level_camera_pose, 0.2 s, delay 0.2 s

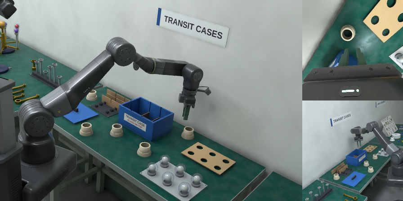R 256 803 1504, -1 100 0, 6 0 -100, 22. Base. Camera 1729, 5 44 90, 99 -11 0
R564701626499600500506500400022 B500500500

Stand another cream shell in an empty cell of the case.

R573711625500600500506500400022
